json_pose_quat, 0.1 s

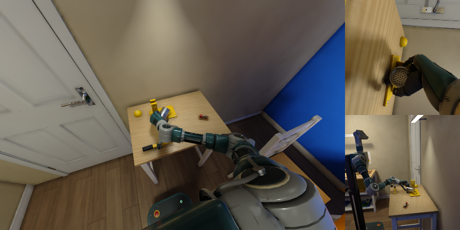R 573 -123 50, 61 -53 -59, 70 71 7, 51, tips 15 2 125, 15 92 126, 7 44 74, -10 40 66, -21 39 59. Camera 123 -31 651, 58 -22 -78, -36 -93 0
{"arm": {"position": [0.573, -0.123, 0.050], "rotation": [0.430, 0.351, 0.820, -0.142], "gripper": 0.051, "thumb": [0.015, 0.002, 0.125], "index": [0.015, 0.092, 0.126], "middle": [0.007, 0.044, 0.074], "ring": [-0.010, 0.040, 0.066], "little": [-0.021, 0.039, 0.059]}}

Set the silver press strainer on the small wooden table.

{"arm": {"gripper": 0.045, "thumb": [0.015, 0.006, 0.125], "index": [0.015, 0.088, 0.126]}}
